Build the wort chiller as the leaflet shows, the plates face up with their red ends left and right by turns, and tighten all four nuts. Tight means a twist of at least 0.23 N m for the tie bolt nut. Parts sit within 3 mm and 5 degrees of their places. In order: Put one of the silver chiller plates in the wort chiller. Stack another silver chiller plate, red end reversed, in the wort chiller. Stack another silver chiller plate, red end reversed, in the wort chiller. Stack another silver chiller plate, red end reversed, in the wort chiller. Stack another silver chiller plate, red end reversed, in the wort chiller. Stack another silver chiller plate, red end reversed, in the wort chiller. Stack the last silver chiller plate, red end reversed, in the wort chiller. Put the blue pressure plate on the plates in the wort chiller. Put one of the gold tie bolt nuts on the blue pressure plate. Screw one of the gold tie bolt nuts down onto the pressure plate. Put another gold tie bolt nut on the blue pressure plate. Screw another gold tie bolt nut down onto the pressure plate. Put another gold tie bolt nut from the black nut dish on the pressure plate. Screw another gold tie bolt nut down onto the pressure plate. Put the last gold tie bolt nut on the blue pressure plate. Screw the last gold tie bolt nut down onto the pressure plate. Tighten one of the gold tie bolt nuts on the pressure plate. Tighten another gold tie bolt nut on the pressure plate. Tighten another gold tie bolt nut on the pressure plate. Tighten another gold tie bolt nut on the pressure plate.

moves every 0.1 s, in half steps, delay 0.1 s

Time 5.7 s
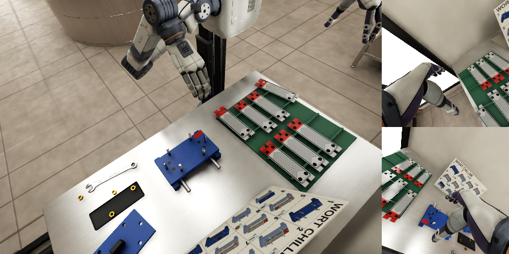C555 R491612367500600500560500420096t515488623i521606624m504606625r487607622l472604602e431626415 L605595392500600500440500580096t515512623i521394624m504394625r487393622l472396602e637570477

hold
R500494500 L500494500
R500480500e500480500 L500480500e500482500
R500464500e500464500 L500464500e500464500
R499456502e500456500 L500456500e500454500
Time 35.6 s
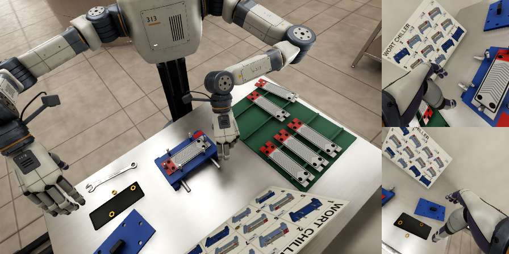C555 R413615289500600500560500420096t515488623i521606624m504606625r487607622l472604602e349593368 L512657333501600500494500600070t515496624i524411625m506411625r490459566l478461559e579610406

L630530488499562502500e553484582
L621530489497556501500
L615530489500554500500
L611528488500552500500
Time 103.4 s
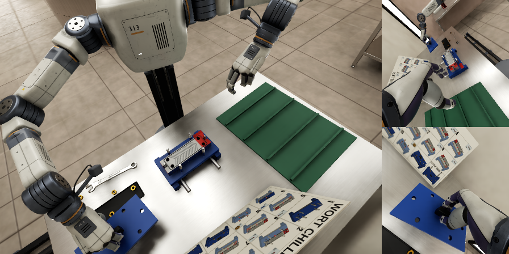C555 R429655268500600500573500431011t515534624i523560625m506560626r490543556l478541551e355609343 L529625376500600500578500563070t515495625i524411625m506411625r490460566l478460559e585588462

R557470584501506498500e488490505
R560484589502508501500e495498503
R561492589502506501500e505502497
R563496590500506500500e510502495
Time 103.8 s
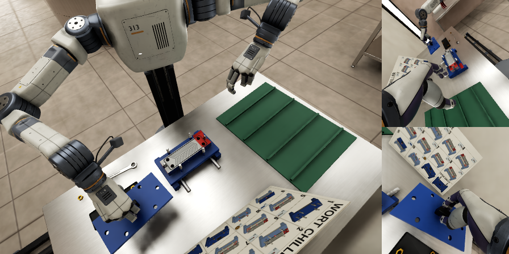C555 R441651285500600500569500428011t515534624i523560625m506560626r490543556l478541551e352607344 L529625377500600500578500563070t515495625i524411625m506411625r490460566l478460559e585588462

R561496591501506498500
R561496591503506499500
R559496591502506501500
R561496589500506500500
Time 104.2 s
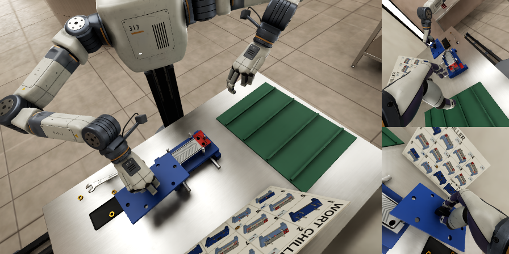C555 R453651303500600500566500425011t515534624i523560625m506560626r490543556l478541551e356609343 L529625377500600500578500563070t515495625i524411625m506411625r490460566l478460559e585588462

R561496589500508500500
R561496589500506500500
R559496591500506500500e565510481
R555496583500506500500e564510483
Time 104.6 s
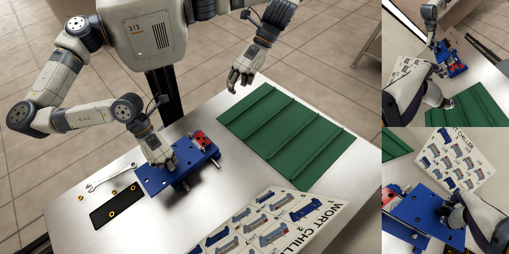C555 R466651321500600500563500422011t515534624i523560625m506560626r490543556l478541551e365612339 L529625377500600500578500563070t515495625i524411625m506411625r490460566l478460559e585588462

R549494575502506501500e566508486
R538496557e554506490
R527496540500502500500e540504494
R512496521e522500497
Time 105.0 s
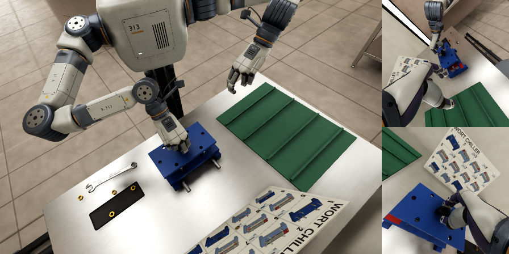C555 R475651334500600500560500420011t515534624i523560625m506560626r490543556l478541551e378614337 L529625377500600500578500563070t515495625i524411625m506411625r490460566l478460559e585588462

R503496509e509498499
Re503496499
hold
hold
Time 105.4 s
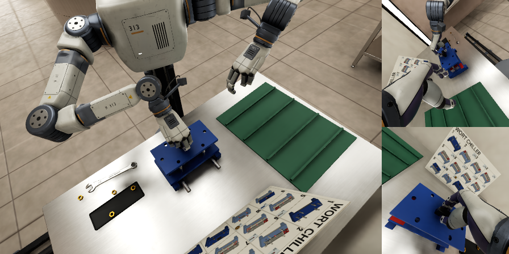C555 R476651336500600500560500420011t515534624i523560625m506560626r490543556l478541551e381615336 L529625377500600500578500563070t515495625i524411625m506411625r490460566l478460559e585588462

R499504502501498498500
R497512503499498496500t501522491i499490496m499487493
R495516503
R497510501499498497500
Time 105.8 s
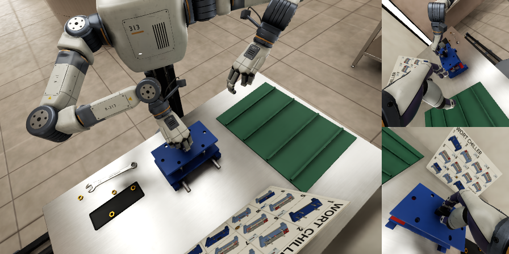C555 R476654337502600500561499420011t515534624i523560625m506559625r490543556l478541551e379616337 L529625377500600500578500563070t515495625i524411625m506411625r490460566l478460559e585588462

R500508500
R500506500
hold
hold
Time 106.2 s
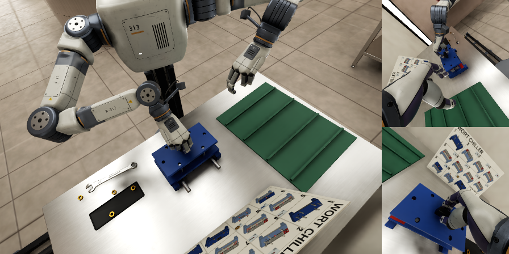C555 R476656336503600500561498421011t515534624i524560625m505559625r490543556l478541551e378618338 L529625377500600500578500563070t515495625i524411625m506411625r490460566l478460559e585588462

R499494502
hold
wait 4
R501494503
hold
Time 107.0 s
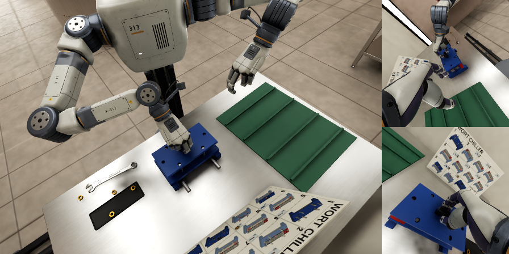C555 R476656336503600500561498421011t515534624i524560625m505559625r490543556l478541551e378618338 L529625377500600500578500563070t515495625i524411625m506411625r490460566l478460559e585588462

hold
hold
R497504501
R497514501
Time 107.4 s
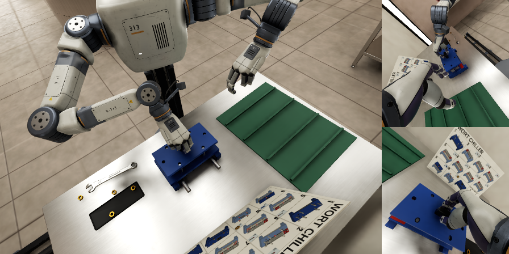C555 R476656337503600500561498421011t515534624i524560625m505559625r490543556l478541551e379618338 L529625377500600500578500563070t515495625i524411625m506411625r490460566l478460559e585588462

R499520502
R499518502
R499508502
R499500502
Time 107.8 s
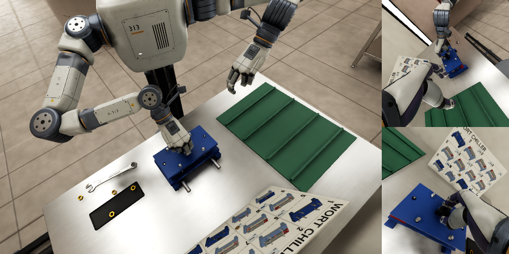C555 R476661337502600500561498421011t515534624i524560625m505559625r490543556l478541551e378620338 L529625377500600500578500563070t515495625i524411625m506411625r490460566l478460559e585588462

hold
hold
R499498502t500517494i499492497m500490495
Rt500506498i500497499m500496498
Rt500499500i500501500m500501500
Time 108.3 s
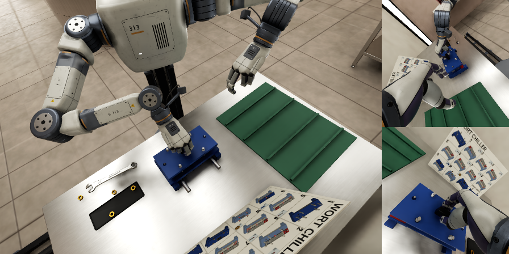C555 R476662337503600500561498421011t515534624i524560625m505560625r490543556l478541551e378621339 L529625377500600500578500563070t515495625i524411625m506411625r490460566l478460559e585588462

Rt500497500i500503500m500503500
Rt500495500i500505500m500505500
R500500500t500489500i500511500m500511500r500498504l500500503
Rt500491500i500508500r500499504l500499503
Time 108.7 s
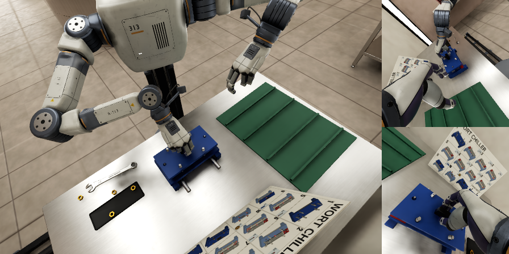C555 R476661337503600499561498421021t514529624i524565625m505564626r490543556l478541551e378620339 L529625377500600500578500563070t515495625i524411625m506411625r490460566l478460559e585588462

Rm501505500r500498507l501498506
Rt501499500l500499503
Rr500500503
Rr500500502l500500502
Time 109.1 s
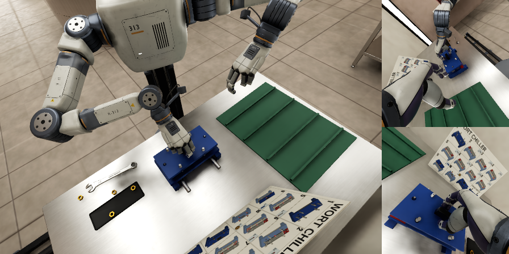C555 R476661337503600499561498421035t515522624i524571625m506572626r490541563l478540556e378620339 L529625377500600500578500563070t515495625i524411625m506411625r490460566l478460559e585588462

Rr500500502
R500496500
R500476500499500502500r500500501l500500501
R500454500501500503500
R500448500501500503500l501500501e514462488
R500454500501500503500e512466489
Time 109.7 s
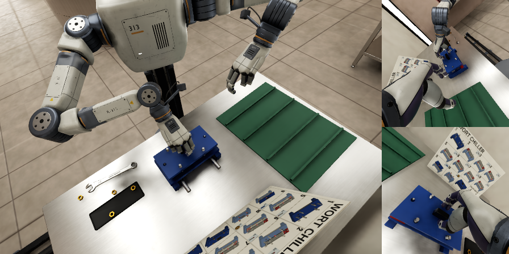C555 R476656337502600500561499421035t515522624i524571625m506571626r490541565l478540559e379618338 L529625377500600500578500563070t515495625i524411625m506411625r490460566l478460559e585588462

R500470500
hold
hold
hold
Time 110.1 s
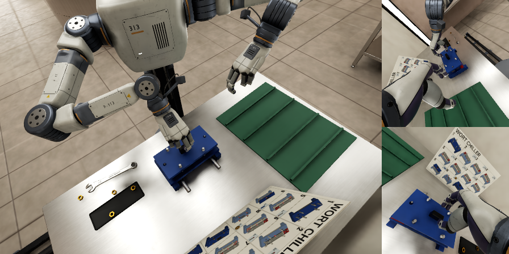C555 R476650337501600500561500421035t515522624i524571625m506571626r490541566l479540559e380614336 L529625377500600500578500563070t515495625i524411625m506411625r490460566l478460559e585588462

hold
hold
R501502498
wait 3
Rt500499500i500502500m500499499
Rt499492501i498510502m499491495
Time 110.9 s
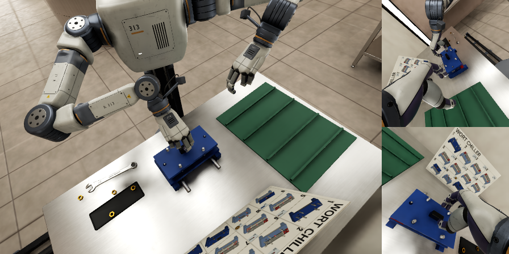C555 R476650336501600500561500421035t515522624i524571625m506571626r490541566l479540559e380614336 L529625377500600500578500563070t515495625i524411625m506411625r490460566l478460559e585588462

Rt499480502i496522502m499480479
Rt500472500i494525500m500475461
Rt501475497i495522496m500485461
Rt501485497i495513497
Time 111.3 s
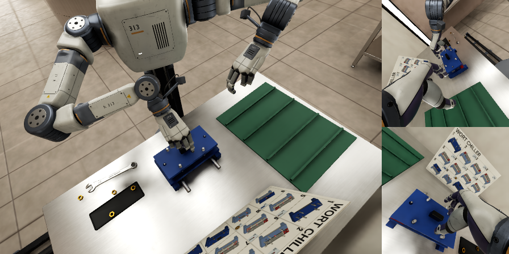C555 R476650336501600500561500421059t515498626i519597627m505546593r490541566l479540559e380614336 L529625377500600500578500563070t515495625i524411625m506411625r490460566l478460559e585588462

Rm501498491
Rm501499494
Rm500499496
hold
